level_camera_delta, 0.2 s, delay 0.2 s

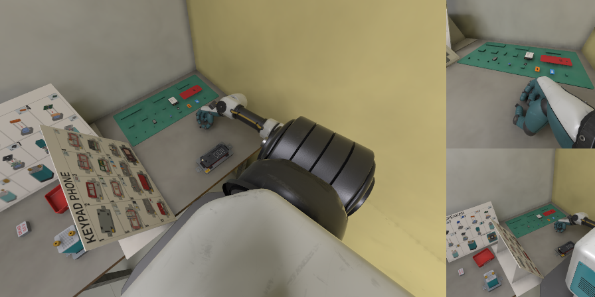R -107 678 512, -43 82 -37, -61 4 79, 4, tips 18 33 107, 18 61 108, 6 43 74, -10 40 65, -22 40 58. Base. Head -50 60. Camera 684, 0 87 50, 100 0 0

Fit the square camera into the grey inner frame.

R497499497500535500501t500500500i500500500m500499500r500500500l500499501 B500500500 E500500
